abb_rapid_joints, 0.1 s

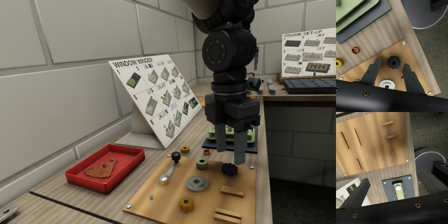R joints 122 42 -125 114 -69 17 -124, 484 -323 1033, 0 0 -100, -98 -20 0, 100. L joints 107 22 -128 136 -57 -10 75, 361 191 912, 0 0 -100, -85 52 0, 48. Torso joints 756. Base. Camera 236 549 1126, 59 -75 -29, -80 -59 -11
T_ROB_R: MoveAbsJ [122.2,42.2,-125.0,113.7,-69.3,16.6,-124.4], vmax, fine, tool0;
T_ROB_R: g_MoveTo 100.2;
T_ROB_L: MoveAbsJ [106.8,21.7,-127.5,136.4,-56.6,-10.3,74.8], vmax, fine, tool0;
T_ROB_L: g_MoveTo 48.2;
Set_torso [755.6];
Set_base [0.0,0.0,0.0];

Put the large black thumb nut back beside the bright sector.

T_ROB_R: MoveAbsJ [122.4,42.3,-125.0,113.7,-69.4,16.7,-124.5], vmax, fine, tool0;
T_ROB_L: MoveAbsJ [104.8,23.8,-126.2,136.8,-58.8,-11.5,76.9], vmax, fine, tool0;
Set_torso [754.2];
